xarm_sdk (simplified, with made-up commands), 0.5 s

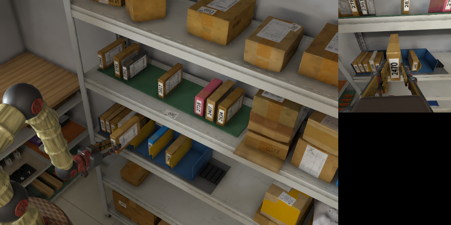R 558 65 270, 94 2 -34, 2 -100 0, 33. Base. Camera -233 -797 1483, 61 43 -67, 58 -81 0
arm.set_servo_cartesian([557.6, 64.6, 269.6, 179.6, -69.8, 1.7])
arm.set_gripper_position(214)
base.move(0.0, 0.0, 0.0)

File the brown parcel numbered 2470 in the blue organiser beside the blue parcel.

arm.set_servo_cartesian([556.5, 75.9, 142.1, 179.6, -69.7, 1.8])
arm.set_gripper_position(0)
